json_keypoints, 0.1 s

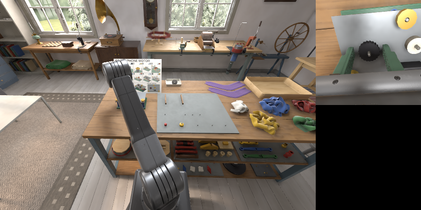R 698 311 85, -1 0 -100, 2 -100 0, 52. Base. Head 3 41. Camera -83 6 679, 75 3 -66, 5 -100 0
{"arm": {"points": [698.2, 311.4, 205.2, 696.8, 347.5, 85.2, 698.3, 275.5, 85.2]}, "base": [0.0, 0.0, 0.000], "head": [0.045, 0.720]}

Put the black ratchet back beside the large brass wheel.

{"arm": {"points": [698.1, 311.1, 205.7, 696.8, 347.2, 85.7, 698.2, 275.2, 85.7]}, "head": [0.043, 0.721]}
